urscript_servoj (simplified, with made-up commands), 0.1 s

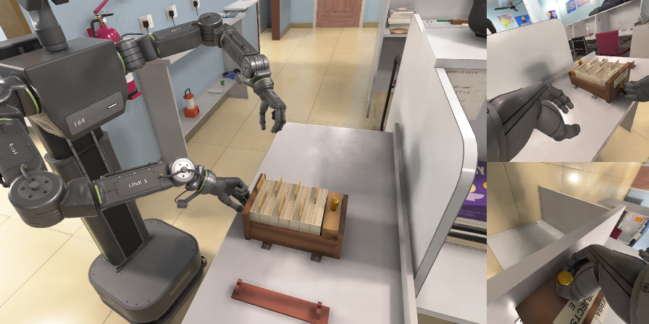R joints 66 23 -88 86 28 -37 -41, 634 14 29, 89 -10 -44, -8 92 -37, 20, tips 12 23 104, 19 54 104, 5 56 105, -8 34 53, -18 33 48. L joints 105 63 -117 97 100 -28 28, 585 247 140, 2 -43 -90, -99 15 -9, 28, tips 12 -19 104, 20 -59 105, 5 -59 106, -8 -34 55, -17 -32 50. Torso joints 707. Base. Camera 962 -442 598, -46 66 -59, 85 52 -8
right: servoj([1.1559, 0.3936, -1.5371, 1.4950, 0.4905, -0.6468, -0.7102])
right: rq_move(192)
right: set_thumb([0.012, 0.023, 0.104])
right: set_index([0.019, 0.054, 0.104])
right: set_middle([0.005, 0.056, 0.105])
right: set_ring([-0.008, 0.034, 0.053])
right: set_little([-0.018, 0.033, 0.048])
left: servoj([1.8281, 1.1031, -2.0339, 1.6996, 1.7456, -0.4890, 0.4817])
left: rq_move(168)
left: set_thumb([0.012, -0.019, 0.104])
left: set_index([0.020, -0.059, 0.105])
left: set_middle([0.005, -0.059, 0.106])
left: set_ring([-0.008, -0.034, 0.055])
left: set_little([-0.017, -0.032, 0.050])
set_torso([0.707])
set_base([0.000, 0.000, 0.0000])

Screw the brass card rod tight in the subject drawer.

right: servoj([1.0229, 0.4895, -1.4310, 1.4200, 0.6693, -0.1303, -0.5988])
right: rq_move(241)
right: set_thumb([0.014, 0.036, 0.100])
right: set_index([0.019, 0.049, 0.103])
right: set_middle([0.005, 0.048, 0.102])
right: set_ring([-0.008, 0.034, 0.051])
right: set_little([-0.018, 0.033, 0.046])
left: servoj([1.8262, 1.1039, -2.0327, 1.6976, 1.7494, -0.4891, 0.4767])
left: set_thumb([0.012, -0.018, 0.104])
left: set_little([-0.018, -0.033, 0.049])
set_base([0.000, 0.000, 0.0001])
